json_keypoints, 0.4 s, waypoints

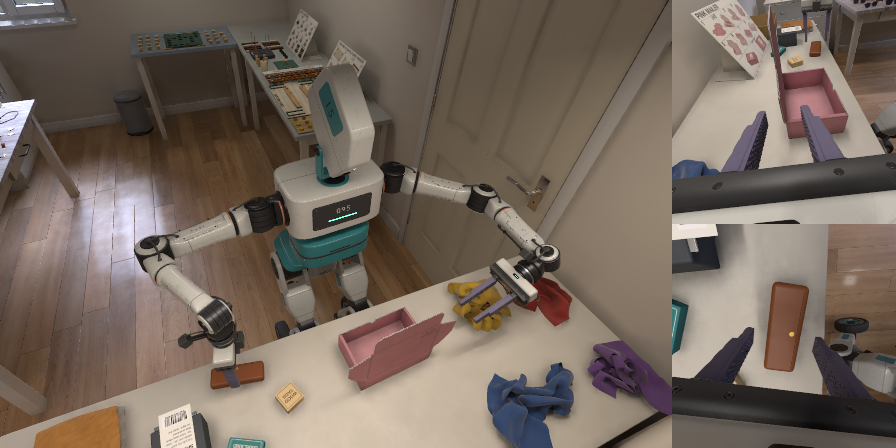R 376 -438 64, 0 0 -100, -97 26 0, 85. L 559 198 194, 0 -91 -42, -100 0 1, 48. Base. Camera 895 -398 1054, -65 32 -69, 43 90 2
{"right": {"points": [376.0, -439.0, 184.4, 426.6, -452.1, 64.3, 325.2, -424.8, 64.5]}, "left": {"points": [559.0, 306.4, 244.2, 524.7, 197.5, 194.2, 592.8, 197.7, 193.3]}, "base": [0.0, 0.0, 0.000]}

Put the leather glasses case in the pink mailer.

{"right": {"points": [375.2, -437.7, 184.6, 426.3, -450.8, 64.8, 324.8, -424.1, 64.5]}, "left": {"points": [558.7, 305.9, 244.9, 523.2, 197.1, 194.2, 594.3, 197.2, 194.1]}}
